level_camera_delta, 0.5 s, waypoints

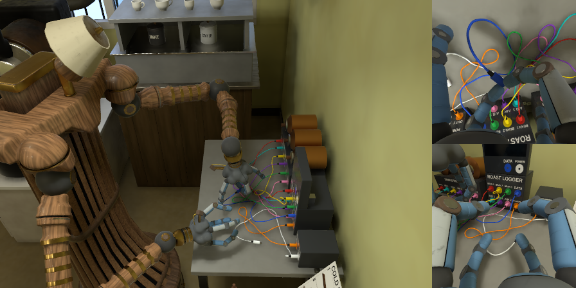R 9 1176 914, 91 11 41, 21 71 -67, 76, tips 0 -48 179, 48 0 179, 0 48 179, -48 0 179. L 64 1194 1104, 16 98 8, -51 1 86, 6, tips 0 12 163, 116 0 177, 0 -13 163, -117 0 177. Base. Camera 1328, -3 64 77, 100 5 0

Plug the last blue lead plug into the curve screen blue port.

R458550596502458494499t500500500i500501500m501500500r500500500 L523499552504466497494t500476476i500500499m500536461r500500500 B500500500
